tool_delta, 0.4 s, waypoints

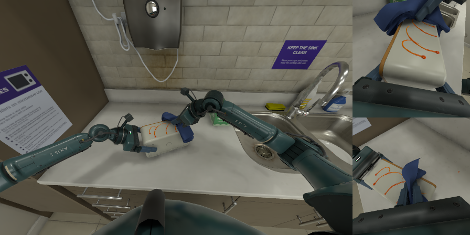R -6 361 404, -62 71 33, 46 -1 89, 9. L -117 432 349, 76 57 30, 36 0 -93, 100. Base. Head -9 40. Camera 495, 0 64 77, 100 0 0

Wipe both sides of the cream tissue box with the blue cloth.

R493443501502499500498 L502499501500500499494 B500500500 E501500
